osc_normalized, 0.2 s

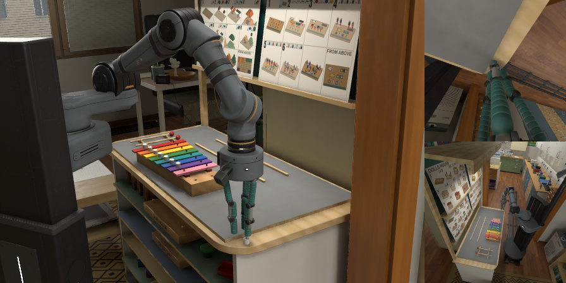R 96 -482 39, -1 1 -100, 58 -82 -2, 24. Base. Camera -839 -883 586, 85 43 -31, 44 -90 -4

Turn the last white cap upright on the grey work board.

[-0.034, -0.040, -0.010, 0.000, 0.000, 0.000, 0.63, 0.000, 0.000, 0.000]
